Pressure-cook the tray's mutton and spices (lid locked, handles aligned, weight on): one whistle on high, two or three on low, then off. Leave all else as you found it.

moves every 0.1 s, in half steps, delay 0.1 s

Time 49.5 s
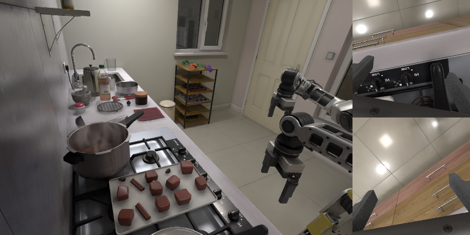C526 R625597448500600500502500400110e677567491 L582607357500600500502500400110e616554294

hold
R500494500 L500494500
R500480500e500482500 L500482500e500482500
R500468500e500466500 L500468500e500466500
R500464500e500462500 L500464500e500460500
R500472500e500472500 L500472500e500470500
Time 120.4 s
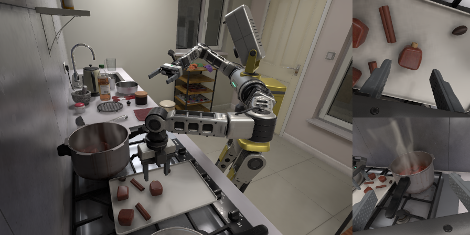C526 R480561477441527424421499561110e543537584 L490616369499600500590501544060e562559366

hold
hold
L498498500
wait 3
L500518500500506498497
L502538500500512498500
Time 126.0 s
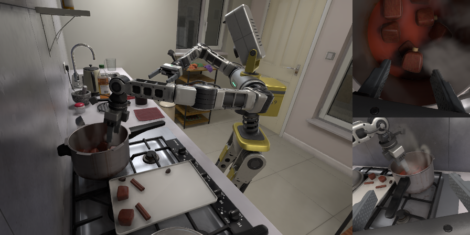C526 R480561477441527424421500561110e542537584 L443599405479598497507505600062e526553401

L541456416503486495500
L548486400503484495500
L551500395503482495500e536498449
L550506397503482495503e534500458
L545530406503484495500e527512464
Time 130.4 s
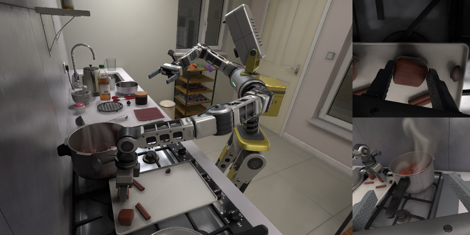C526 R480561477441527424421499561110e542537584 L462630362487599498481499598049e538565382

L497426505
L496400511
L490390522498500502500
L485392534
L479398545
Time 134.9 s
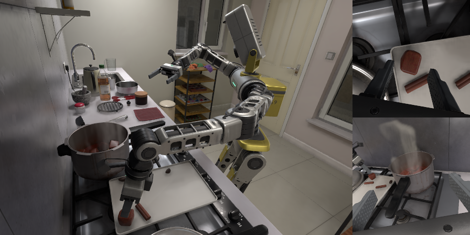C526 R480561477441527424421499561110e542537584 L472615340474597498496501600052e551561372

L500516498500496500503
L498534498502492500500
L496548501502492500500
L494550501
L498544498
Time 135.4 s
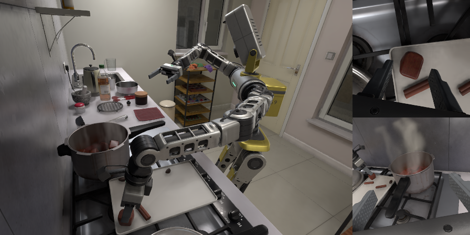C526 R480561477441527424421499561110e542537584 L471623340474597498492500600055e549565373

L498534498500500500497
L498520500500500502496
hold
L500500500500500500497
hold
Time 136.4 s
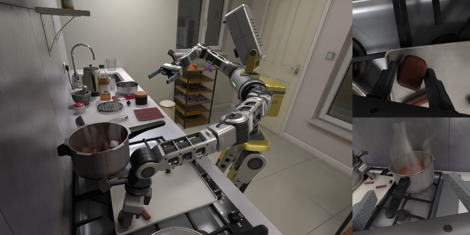C526 R480561477441527424421499561110e542537584 L471629339474597498492500600042e548566374

hold
hold
hold
hold
L500476500
L498450502
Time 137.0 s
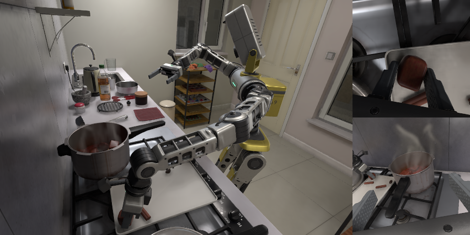C526 R480561477441527424421499561110e542537584 L471629339474597498491500600040e549565373

L486420519498500502500
L473402538497500503500
L460404560493498506500
L448416574491498508500
L444422582491500508500
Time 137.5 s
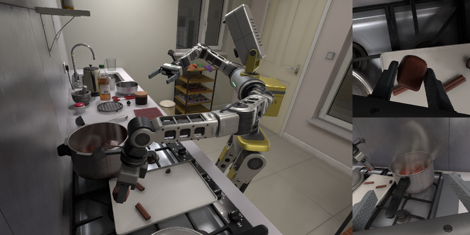C526 R480561477441527424421499561110e542537584 L464606349470595494491503600040e549556374

L440424584492500510500
L437434589494500509500
L436448593493500508500
L433470598493498508500
L430488603493498508500
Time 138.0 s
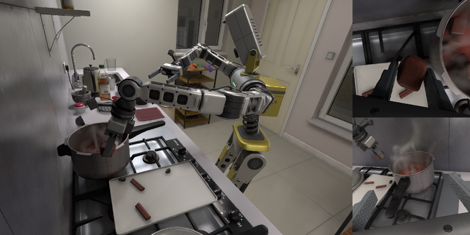C526 R480561477441527424421499561110e542537584 L448589374463592488490509599040e538548385

L430498605495500505500
L432504602495500505500
L439524589495500507500
L452546572497500505500
L472570541498500502500e477524534
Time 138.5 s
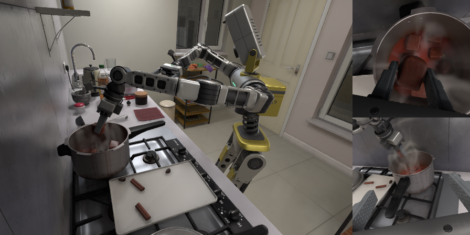C526 R480561477441527424421499561110e542537584 L431592401458589483488513598040e525551405

L489584515498500502500
L498590500
L500588498
L500572500
L500554502500500500516
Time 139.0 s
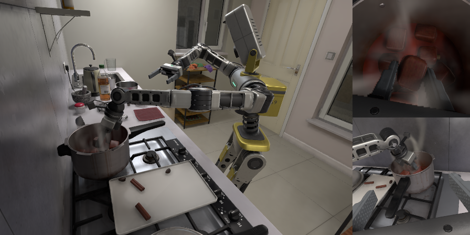C526 R480561477441527424421499561110e542537584 L428614405457589482488514598040e523560405

L502530500
hold
hold
hold
hold
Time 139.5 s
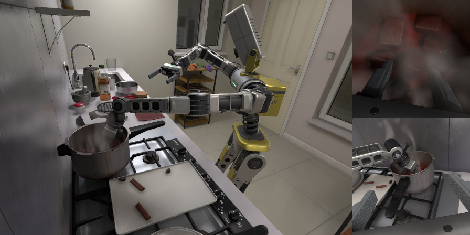C526 R480561477441527424421499561110e542537584 L429620405457589482488514598056e523562405

hold
L500478500
L500450500
L500416500
L506394499500498500500
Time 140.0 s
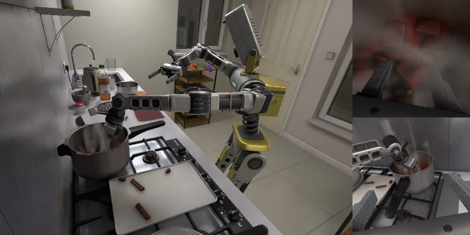C526 R480561477441527424421499561110e542537584 L429613405457589482488514598056e524557405

L534396495503490497500
L567416488509478496500
L598454481511468496500
L618486477513460493500
L626504477514456491500
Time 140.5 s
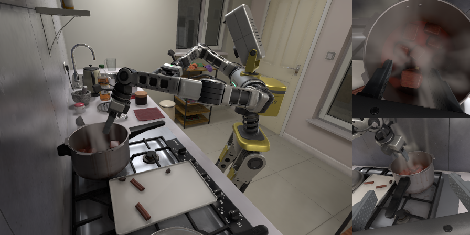C526 R480561477441527424421499561110e542537584 L445591402463591481470508595056e536545389

L626510479516454490497
L619524481518448490496e568506443
L607538483520442490500
L591550487522438487497
L579556489522436487500
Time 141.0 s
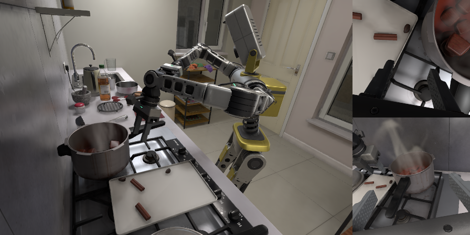C526 R480561477441527424421499561110e543537584 L476597396479596482430498571049e553548373

L572560491522436487497
L568558494522438487500
L562552495520444490497
L554546497519450492500
L538532496513464493497
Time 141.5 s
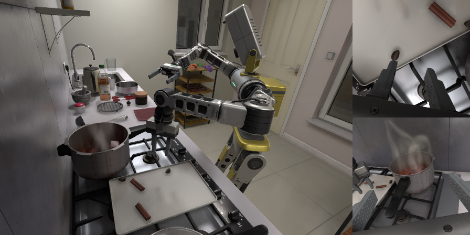C526 R480561477441527424421499561110e543537584 L494612393497600495402498521043e563556366

L524520497507478494500
L510510500503490497497
hold
hold
L502520500500506500497
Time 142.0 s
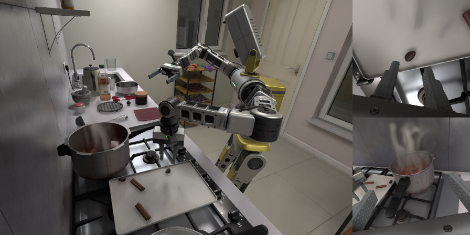C526 R480561477441527424421499561110e543537584 L499615393500600500400500506037e565558365

L503542497500512500500
L503554497500512500500e498504500
L500556498
L500550500500502502500
L500542500500502502497
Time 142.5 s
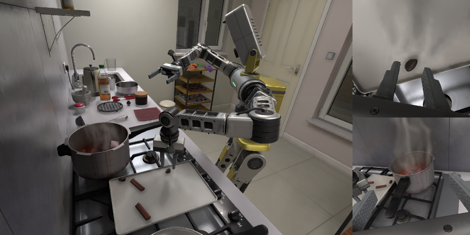C526 R480561477441527424421499561110e542537584 L499628392500600500401500513034e565560365

L500524500
L500508500500500500497
hold
L500498500500500500497
hold
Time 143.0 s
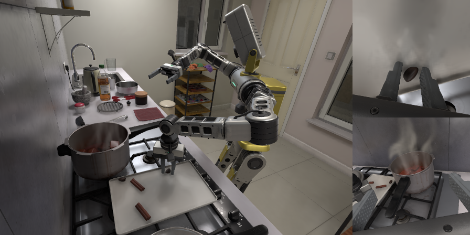C526 R480561477441527424421499561110e542537584 L499632392500600500401500514025e564560365

L500500500500500500497
hold
L500500500500500500497
hold
L500500500500500500497
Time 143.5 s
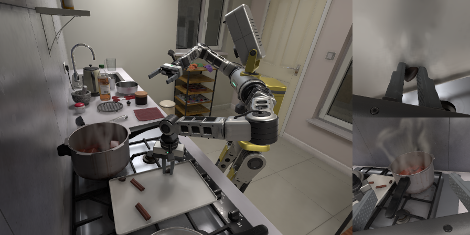C526 R480561477441527424421499561110e542537584 L499632392500600500401500514019e564560365

hold
L500500500500500500497
hold
hold
L500500500500500500496
L500500500500500500509
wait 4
L500480500
L498456500
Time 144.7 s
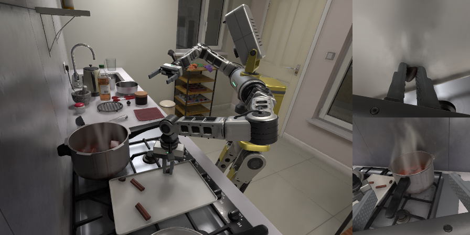C526 R480561477441527424421499561110e542537584 L499630392500600500401500514016e565560365

L487426505498504502500
L471406508495508507500
L448402515492514512500
L429410521491520516500e458458523
L419414523492522518500
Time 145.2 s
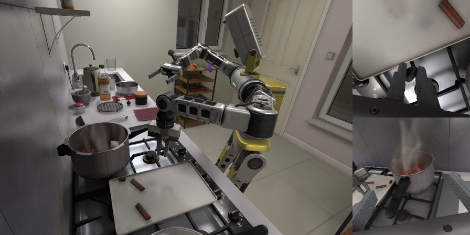C526 R480561477441527424421499561110e542537584 L489607396491600496403492525016e559553368

L417416524492522518500
L412426527492522518500
L402440529492522518500
L393464533492520518500
L387484536493516516500
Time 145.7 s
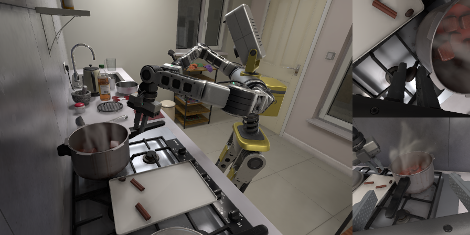C526 R480561477441527424421499561110e542537584 L463589404474596493413479545016e544545381

L385496535493514514500e428494577
L385502535495514513500e429500587
L391512534495514513500
L402528531494512511500
L433552520496508509500
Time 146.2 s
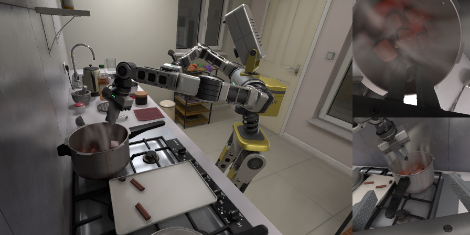C526 R480561477441527424421499561110e542537584 L434591414463592493422473557016e525547406

L465572509
L487582499
L497584497
L500570498
L500550500500500500516
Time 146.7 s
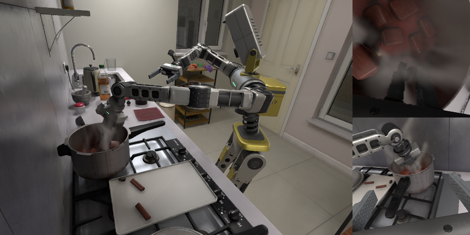C526 R480561477441527424421499561110e542537584 L429611416460591493424472558016e522557408

L502526500
hold
L500500500
hold
hold
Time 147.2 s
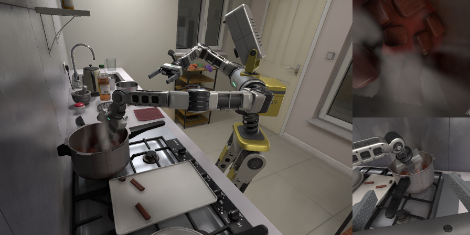C526 R480561477441527424421499561110e542537584 L429615416460591492424472558032e522559408

hold
hold
L500478500
L500450500
L505416495500504500500
